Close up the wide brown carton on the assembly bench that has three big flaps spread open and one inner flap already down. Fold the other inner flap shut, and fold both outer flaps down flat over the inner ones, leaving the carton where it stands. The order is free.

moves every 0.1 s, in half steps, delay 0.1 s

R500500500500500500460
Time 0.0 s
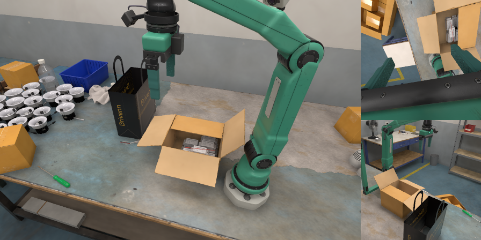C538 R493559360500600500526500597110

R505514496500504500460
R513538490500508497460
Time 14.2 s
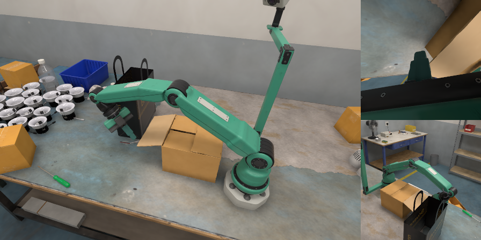C538 R457650403557579479572464559000

R551560488467474480500
R557542489467478480500
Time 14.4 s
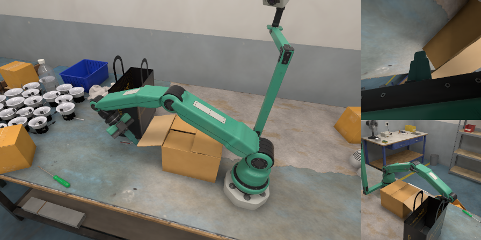C538 R460656402564573476565465568000

R554516491472484484500
R544492491481488489500
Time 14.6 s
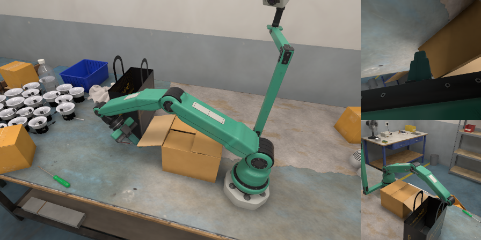C538 R465659401569567474558469575000

R529472495489494496500
R513458497495496504500
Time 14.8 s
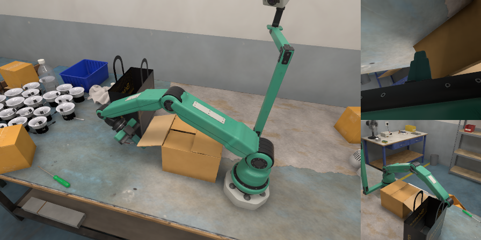C538 R469658400572564472555472579000

R498448504499498508500
R488438507501498514500
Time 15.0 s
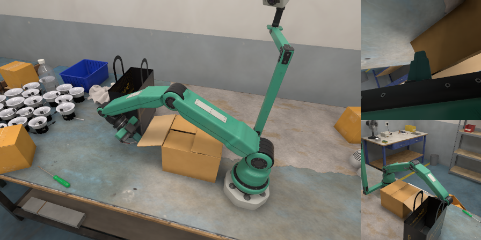C538 R469654400571565473555474579000

R486424508503498520500
R491410507504496525500
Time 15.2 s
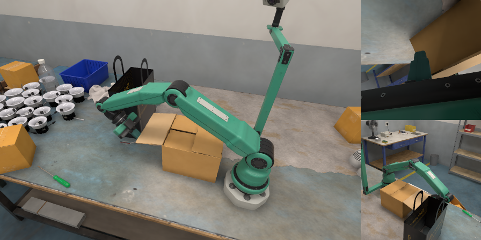C538 R468648401568568474555476580000

R505396504506496531500
R524386499507496532500
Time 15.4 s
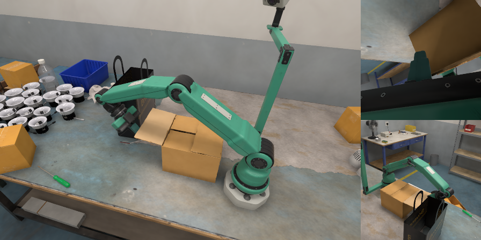C538 R467642401564572475556478580000

R548388493509496534500
R566396487507496532500
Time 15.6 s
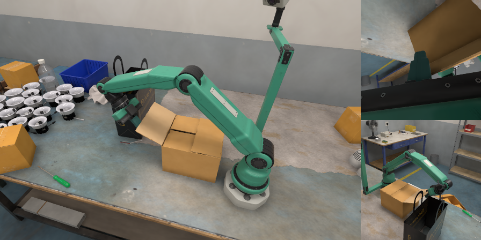C538 R471630401555581478557483580000

R585414482507496532500
R598434477509496531500
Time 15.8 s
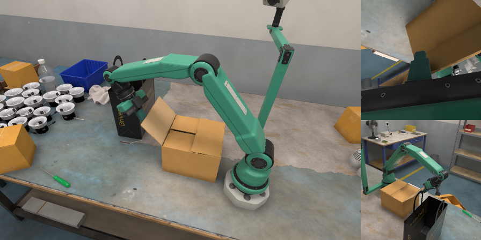C538 R477622400547586481558486581000

R610462475508498529500
R616490473508498529500
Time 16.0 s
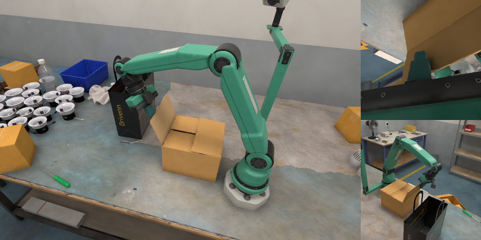C538 R484619398541589483558489581000

R617522475507498525500
R611548477506498523500
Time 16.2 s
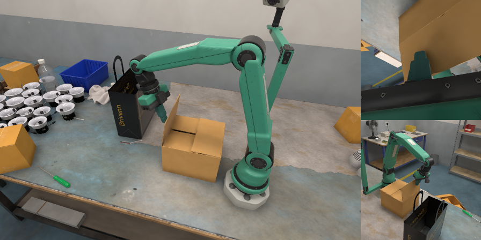C538 R493618396533593485559492581000

R595566482504500518500
R577572488504500515500
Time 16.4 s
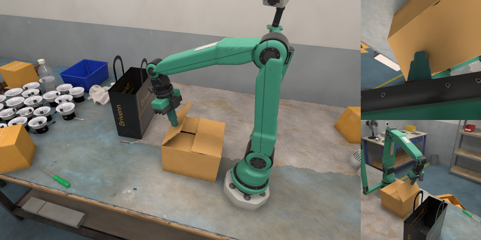C538 R503623394527595487558495581000

R555566493
R539554498502500506500
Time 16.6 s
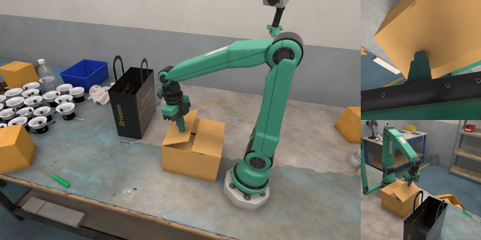C538 R510630393522597488559496581000

R523540500501500504500
R513530500
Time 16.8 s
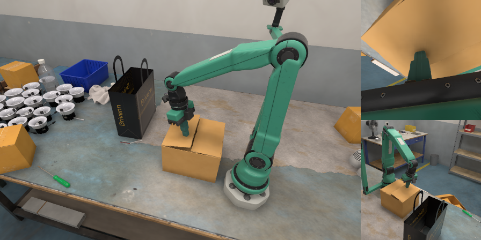C538 R513634393521597489559497581000

R506518501
R503510500
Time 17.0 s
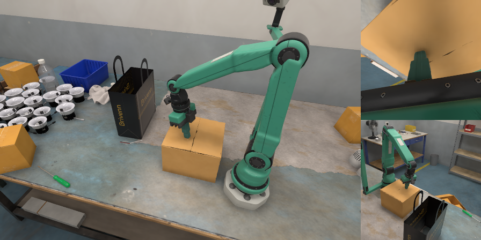C538 R513636393520597489559497581000

hold
hold
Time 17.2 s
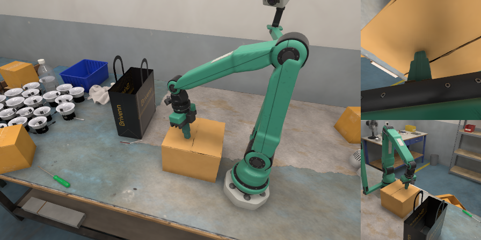C538 R513636393520597489559497581000

hold
hold
hold
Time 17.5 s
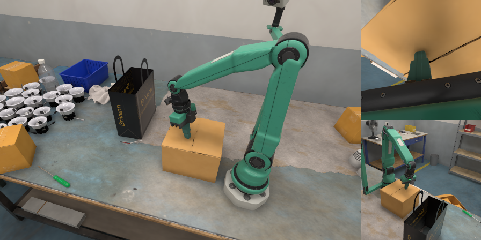C538 R513636394520597489559497581000

hold
hold
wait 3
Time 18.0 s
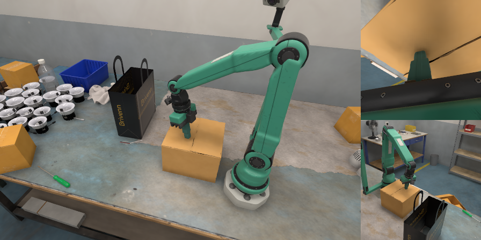C538 R513636393520597489559497581000

hold
hold
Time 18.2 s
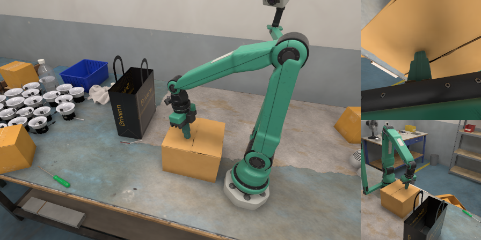C538 R513636393520597489559497581000

hold
R501478502500500500538
R497448502500500500540
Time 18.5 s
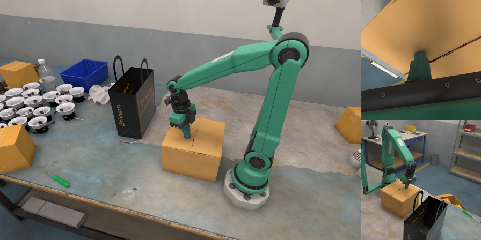C538 R513636393520597489559497581000

R489410509502500503540
R480386513502500506540
